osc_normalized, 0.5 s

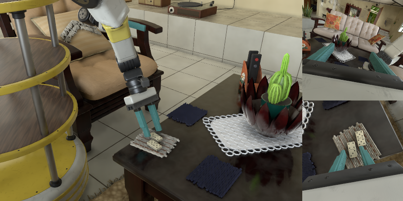R 586 -193 34, 30 -39 -87, -79 -61 0, 43. L 533 121 310, 75 -66 -7, -65 -75 9, 110. Camera 512 -971 588, 8 87 -49, 100 -8 1

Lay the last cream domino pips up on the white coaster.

[-0.221, 0.024, 0.397, 0.155, 0.111, 0.004, 0.23, 0.000, 0.000, 0.000, 0.000, 0.000, 0.000, -1.00]
